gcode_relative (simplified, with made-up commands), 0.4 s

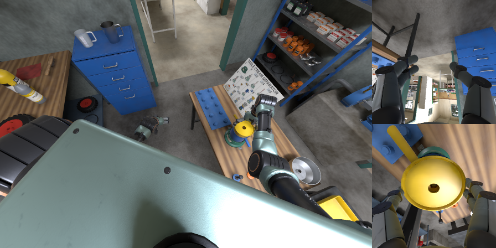R 566 -199 189, -8 -2 -100, 14 -99 1, 116, tips 0 -67 146, 12 66 147, -12 65 147. L 448 346 136, 58 15 -80, -26 97 0, 63, tips 0 41 146, 12 -39 147, -12 -39 147. Base. Camera 112 24 903, 42 17 -89, 37 -93 0

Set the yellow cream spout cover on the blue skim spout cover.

T1 G91 G1 X0.4 Y0.1 Z-0.8 A0.0 B0.0 C0.0 S126.1
T1 M100 (thumb) 0.0 -10.0 -1.2
T1 M100 (index) 0.0 9.2 -0.8
T1 M100 (middle) 0.0 9.3 -0.8
T2 G91 G1 X0.0 Y0.0 Z0.0 A0.0 B0.0 C0.0 S63.3
